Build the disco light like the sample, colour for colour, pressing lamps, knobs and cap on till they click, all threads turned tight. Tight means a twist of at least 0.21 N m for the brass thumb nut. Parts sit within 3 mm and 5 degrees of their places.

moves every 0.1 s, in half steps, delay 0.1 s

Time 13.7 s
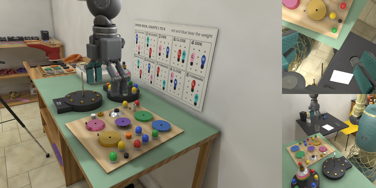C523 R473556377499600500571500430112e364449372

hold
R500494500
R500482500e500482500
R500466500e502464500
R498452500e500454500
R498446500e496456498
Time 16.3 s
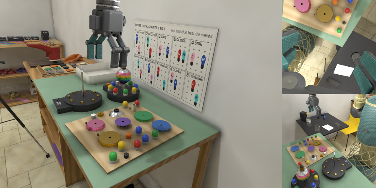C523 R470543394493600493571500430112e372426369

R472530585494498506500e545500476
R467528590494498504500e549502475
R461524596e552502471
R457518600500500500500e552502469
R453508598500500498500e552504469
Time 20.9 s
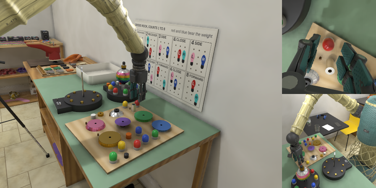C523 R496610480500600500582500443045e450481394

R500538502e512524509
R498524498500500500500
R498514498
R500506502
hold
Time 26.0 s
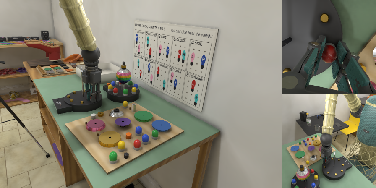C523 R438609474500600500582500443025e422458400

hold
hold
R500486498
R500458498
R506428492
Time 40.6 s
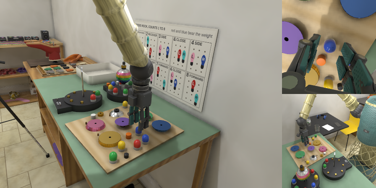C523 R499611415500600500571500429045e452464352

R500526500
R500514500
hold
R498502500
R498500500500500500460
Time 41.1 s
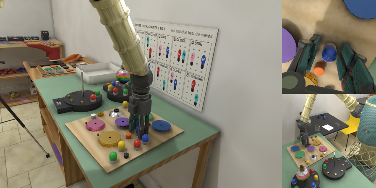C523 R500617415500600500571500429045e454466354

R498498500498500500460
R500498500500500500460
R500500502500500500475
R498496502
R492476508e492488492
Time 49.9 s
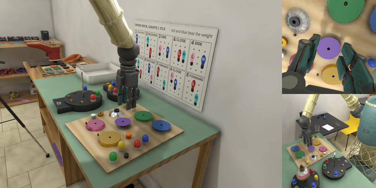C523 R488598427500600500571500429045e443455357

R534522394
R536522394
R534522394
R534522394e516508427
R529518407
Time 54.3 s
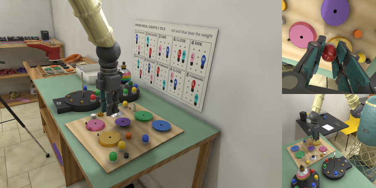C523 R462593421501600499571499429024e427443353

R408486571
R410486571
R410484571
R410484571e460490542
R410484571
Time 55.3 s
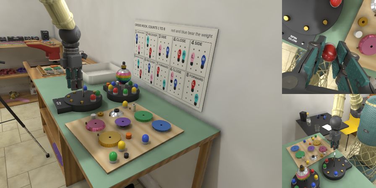C523 R417585461501600499570499429024e401438383

R445502597e481522565
R455520592e484530573
R468550574
R479570553
R488568531
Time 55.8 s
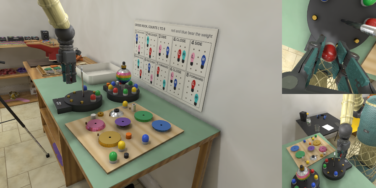C523 R406591481500600499571499429024e397447402

R495552514
R500526504
hold
hold
hold
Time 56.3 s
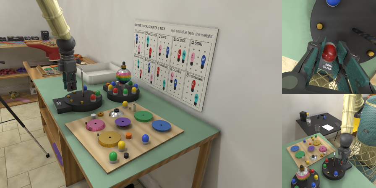C523 R405600484500600500571500429024e397450408

R494512494
R489524485
R487528483
R489522487
R492518494
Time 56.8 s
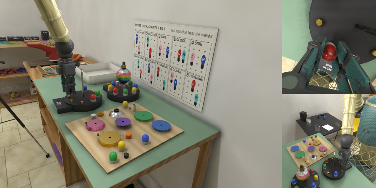C523 R403605481500600500570500429024e396451410

R498516498
R500516500
R500516500
R500516500
R500516500
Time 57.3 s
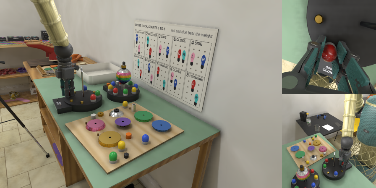C523 R403609481500600500571500429024e396453412

R500524500
R500528500
hold
hold
hold
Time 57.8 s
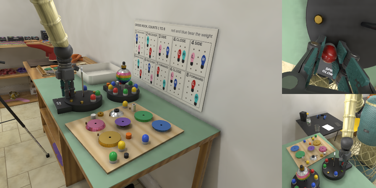C523 R403610481500600500571500429024e396454413

hold
R500508500
R500498500
R498494500
hold
hold
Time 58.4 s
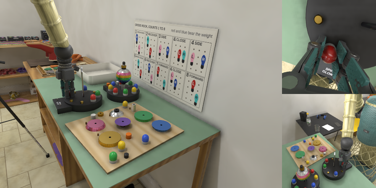C523 R403610481500600500571500429024e396454412

R500494500500500500518
hold
hold
hold
R500486500
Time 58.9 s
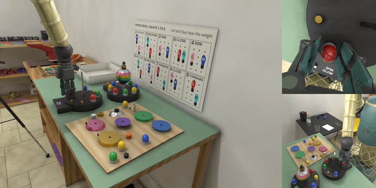C523 R403609481500600500571500429042e396453412

R500460498e504480470
R504432492500504500500
R515412483500512500500
R532418468500520500500
R549440450500526500500
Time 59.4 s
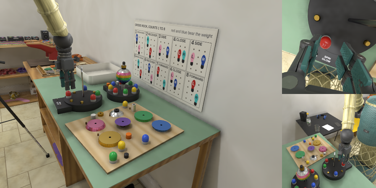C523 R406592477500600500565500424042e395444399

R563468435498530502500
R574492426498532502500
R576508424500532500500e526490461
R578516424500530498500e528494467
R584518434498530498503
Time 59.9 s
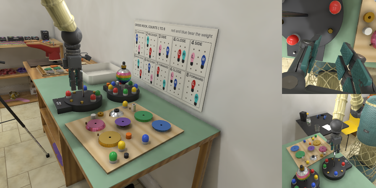C523 R427590456500600501538501408043e400439386

R591522449498532500500
R594522473498532500500
R598524501498530498500
R597522529500530498500
R592520549500532498500
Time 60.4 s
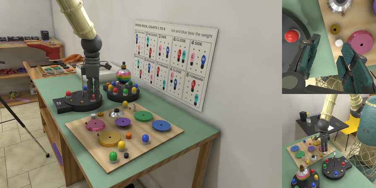C523 R450595453499600500513500401045e411445388

R589520561500532498500e535548554
R587520569500530498500
R584524571500530498500
R581530568500532498500
R565532557500528498500
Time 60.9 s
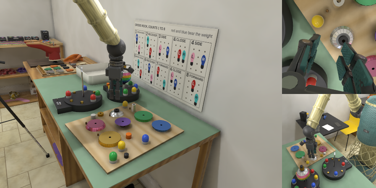C523 R473601470500600499483499401045e420459403

R544526538502518498500
R525516523502510498500
hold
hold
hold
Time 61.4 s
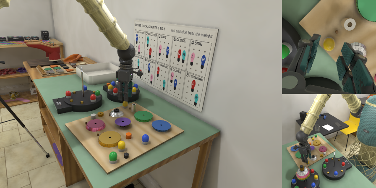C523 R480605475500600500474500403045e423466409

hold
R500522500
R500542500
R500550500
R500540500
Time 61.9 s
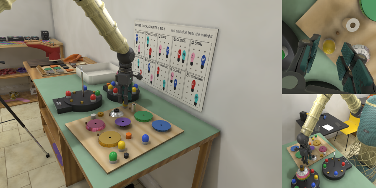C523 R480612475500600500474500403045e425469411

R498526500
R500514500
R500506500
hold
R498498500500500500460
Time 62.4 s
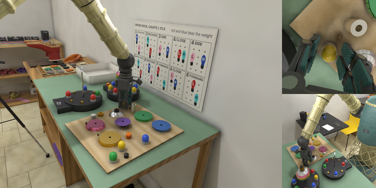C523 R480616475500600500474500403045e426472413

R498498500500500500460
R500500500500500500460
R500500500500500500473
R500496500
R496474500
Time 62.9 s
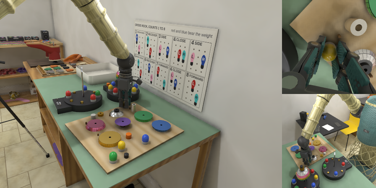C523 R480616475500600500474500403024e426471412

R490448499e487468475
R472426497500492500500e476450465
R452422492500482500500
R429434488500472502500
R411452485498464502500
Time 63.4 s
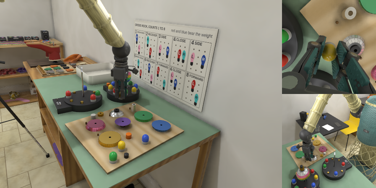C523 R468598473500600500489500401024e418459404

R401466485498462500500
R395476484500462500500
R391482484500462502500
R395490482500462502500
R405510483500464502500
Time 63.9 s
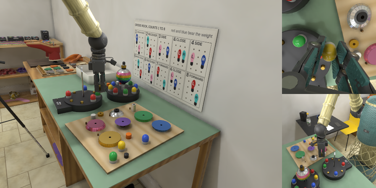C523 R443593470501600500521500402024e406447397

R417530488500464502500
R442536493498472502500
R466530494498482502500e510510509
R484518497500490500500
hold
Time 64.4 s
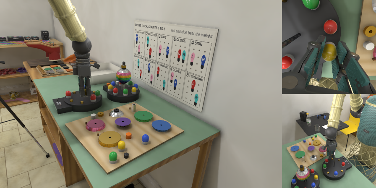C523 R429600467500600500543500409024e405447398

hold
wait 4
R500500500
hold
hold
R492512496
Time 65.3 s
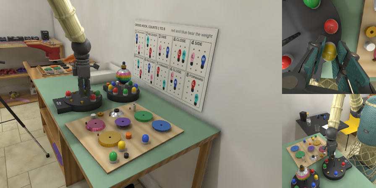C523 R429600467500600500542500409024e405447398

R482522491
R480526491
R484520491
R492518496
R498516498
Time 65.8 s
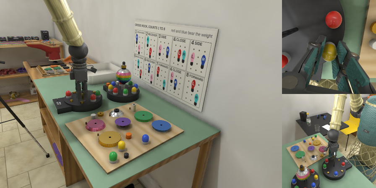C523 R426605466501600500542500409024e404449401

R500516500
R500516500
R500518500
R500518500
R500524500
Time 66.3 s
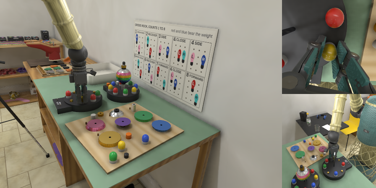C523 R426608466501600500542500409024e404450403

R500528500
R500528500
hold
hold
hold
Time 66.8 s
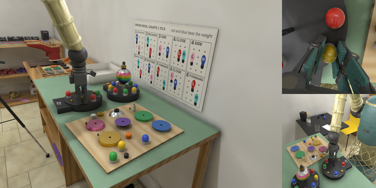C523 R425610466501600500542500409024e404451404

R500508500
R500498500
R500496500
R500494500
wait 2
R500494500500500500518
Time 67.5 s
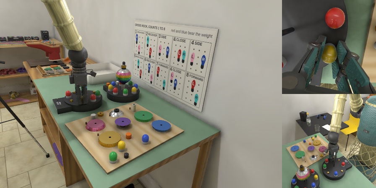C523 R426610466500600500542500409024e404451404

hold
hold
hold
R500488500
R500462498
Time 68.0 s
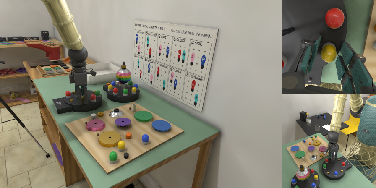C523 R426608466500600500542500409042e404450403

R502432492
R509414480500496500500e498458428
R522418463500490502500e512460417
R535440442500488502500e520466415
R544466426498486500500e528476421
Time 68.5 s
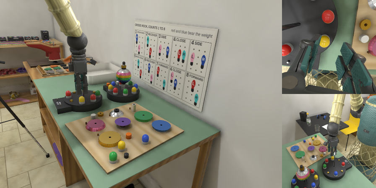C523 R429590460500600501547501412042e404440384

R550490417498486500500
R553506411498486500500
R555514409500486500500
R555516409500486500500
R553518407498486498500
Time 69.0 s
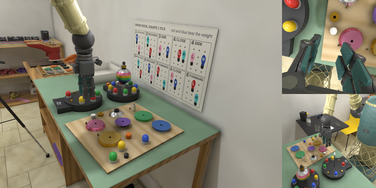C523 R442589437499600501558501418042e415438365

R553518409498486498503e535504436
R555516409498486498500
R555518407498486500500
R555518409498486500500
R555518409498486498500
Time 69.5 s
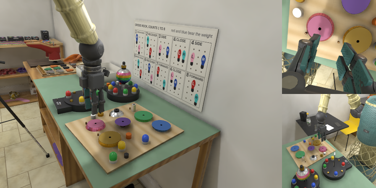C523 R457594412499600500568501427045e425441346

R555516409500488498500e530514427
R553516409500488498500e530518421
R555518407498486498500
R555522411498486498500
R552528417498486500500
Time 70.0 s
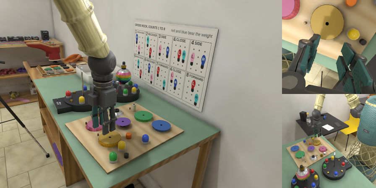C523 R472600385500600501578501437045e433446325

R544530428498488500500
R531524450498492498500
R517514473498494498500
hold
R500500498
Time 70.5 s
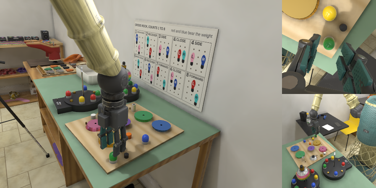C523 R479605373499600500582501443045e437450316

R500500500
hold
R500512502e508506506
R498534504e523514523
R498548506e530518536
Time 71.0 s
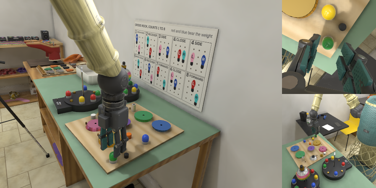C523 R479607373500600500582500443045e439451319

R498546504e528518536
R498534502e519514525
R498520500e511508517
R500510500e506504508
Re502500502
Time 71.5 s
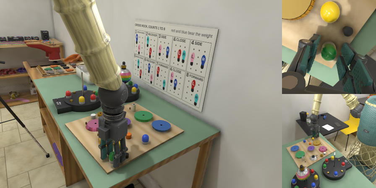C523 R479617374500600500582500443045e444455325

hold
R498498500500500500460
R498498500500500500460
R498500500500500500461
hold
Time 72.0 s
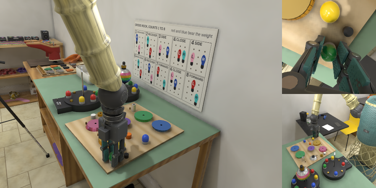C523 R479617373500600500582500443024e444455325

R500496502
R498472504
R491446510
R477426525e453464476
R462424542e450462489
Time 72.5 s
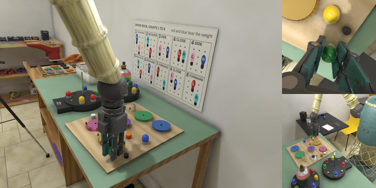C523 R477607376500600500582500443024e438450321

R447442561e457466518
R436464575e466472542
R428480584e473478561
R425488586e476482569
R425492586e476484571
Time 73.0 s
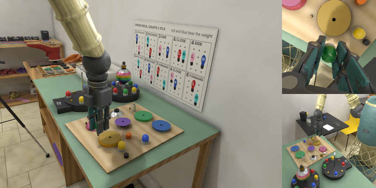C523 R460597395500600499582499443024e428441335

R423494586e476488571
R423494586e474490569
R425494586e472492569
R425494588e472494569
R425492588e470496567
